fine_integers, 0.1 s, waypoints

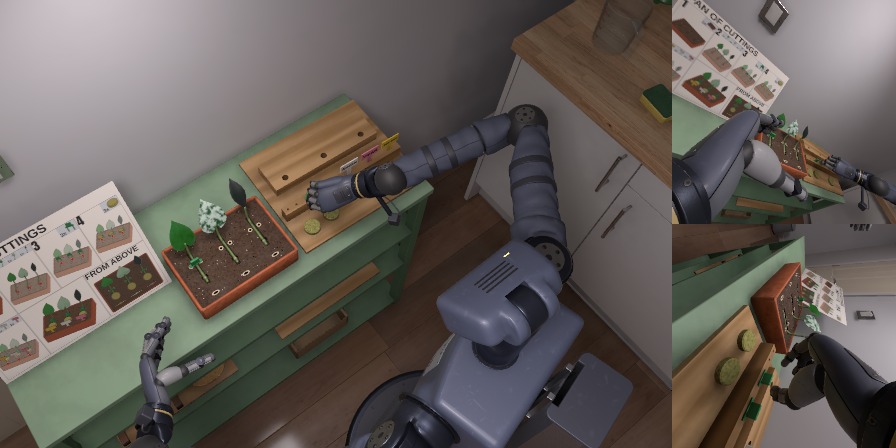R 587 -180 99, 69 -19 -70, 27 96 1, 20, tips 15 22 125, 15 72 126, 6 43 74, -10 40 66, -21 39 60. L 516 303 255, 1 -98 -19, -100 -2 6, 96, tips 15 12 123, 21 -106 124, 4 -106 125, -13 -107 122, -28 -104 102. Base. Camera 56 451 1480, 29 -38 -88, -78 -63 2
58727,-18012,9856,3225,23242,-1283,2033,1487,2225,12465,1489,7192,12589,613,4325,7364,-988,4043,6602,-2116,3944,5951,51580,30263,25460,13834,-12953,10833,9600,1504,1198,12309,2112,-10566,12424,397,-10619,12530,-1256,-10691,12154,-2814,-10437,10222,0,0,0

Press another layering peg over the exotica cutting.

61149,-18629,7356,3153,23267,-1345,2070,1472,2239,12464,1469,7140,12585,630,4343,7361,-993,4048,6544,-2086,3947,5953,51620,30275,25409,13834,-12950,10832,9600,1503,1195,12310,2112,-10563,12425,397,-10616,12531,-1257,-10690,12154,-2815,-10436,10223,1,0,1
